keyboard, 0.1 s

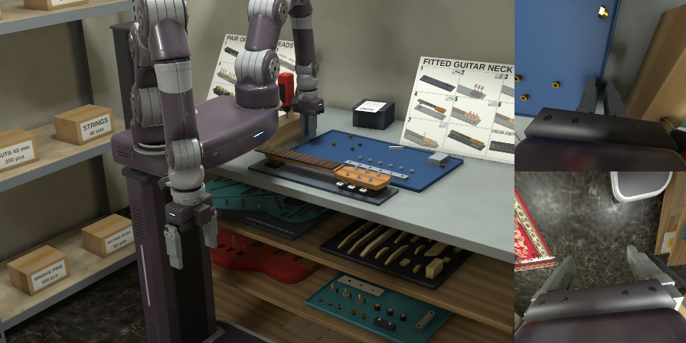R -167 680 1202, 0 100 0, 63 0 78, 94. L 139 727 2045, 1 100 0, -75 1 66, 19. Base. Camera 767, -2 39 92, 100 5 0

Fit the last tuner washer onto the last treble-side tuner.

L> d1 f5
